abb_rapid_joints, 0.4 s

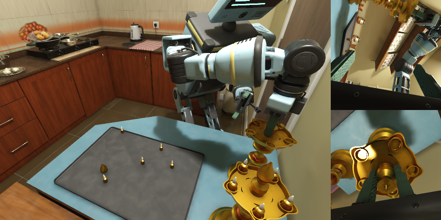R joints 128 27 -82 66 -87 104 -164, 621 -207 253, -1 2 -100, -40 92 2, 31. L joints 9 10 -32 130 -103 24 -154, 348 -37 122, 53 -82 21, 2 26 96, 110. Torso joints 380. Base. Camera 858 -633 578, -77 31 -56, 38 93 -1
T_ROB_R: MoveAbsJ [128.0,27.1,-81.7,65.8,-86.6,104.3,-163.6], vmax, fine, tool0;
T_ROB_R: g_MoveTo 31.1;
T_ROB_L: MoveAbsJ [9.4,10.1,-31.5,130.0,-102.6,24.4,-153.9], vmax, fine, tool0;
T_ROB_L: g_MoveTo 110.0;
Set_torso [379.5];
Set_base [0.0,0.0,0.0];

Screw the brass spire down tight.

T_ROB_R: MoveAbsJ [128.0,26.7,-81.9,65.1,-86.7,104.5,-146.6], vmax, fine, tool0;
T_ROB_R: g_MoveTo 1.1;
T_ROB_L: MoveAbsJ [9.4,10.1,-31.5,130.0,-102.6,24.4,-153.8], vmax, fine, tool0;
Set_base [-0.1,0.0,0.0];
